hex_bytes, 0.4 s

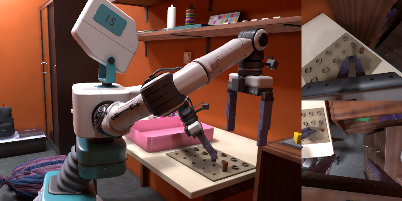R 271 216 721, 0 100 0, 30 0 -95, 128. L 270 407 1043, 57 82 -6, -11 0 -99, 20. Base. Camera 463, 0 17 98, 100 -2 0

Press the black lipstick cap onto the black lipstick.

80080080080080080000085247B56E895812724FFF800800800
